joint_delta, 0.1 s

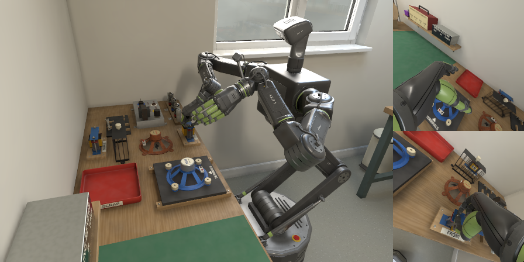R joints 98 40 -101 123 54 -81 91, 460 -117 88, 0 -1 -100, 100 -6 0, 0, tips 18 36 106, 18 56 108, 7 44 64, -10 43 57, -22 41 51. L joints 81 48 -50 131 43 -103 133, 499 173 322, 66 -51 -56, -61 -79 1, 96, tips 15 12 123, 21 -106 124, 4 -106 125, -13 -107 122, -28 -104 102. Torso joints 317. Base. Camera 751 971 698, -25 -84 -49, -96 28 2

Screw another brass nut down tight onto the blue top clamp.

R494478503494502454561500t504519488i505481486m500500501r500500500l500500500 B500500500
